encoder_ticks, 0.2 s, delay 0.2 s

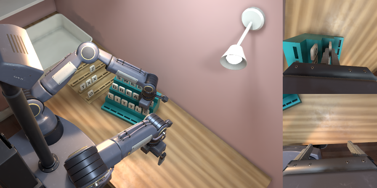R joints 4 -15 -8 126 -24 67 -3, 261 -322 281, 0 0 -100, 0 -100 0, 110. L joints -19 71 29 67 -49 68 -15, 506 -110 117, 0 0 -100, -97 -24 0, 7. Torso joints 529. Base. Camera -168 -573 1342, 48 36 -80, 66 -75 6
2097,1878,1962,3479,1780,2807,2018,110,1833,2854,2378,2809,1492,2820,1872,7,529,0,0,2048

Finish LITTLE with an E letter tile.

2097,1878,1962,3479,1780,2807,2018,110,1835,2864,2372,2815,1484,2801,1873,0,529,0,0,2048
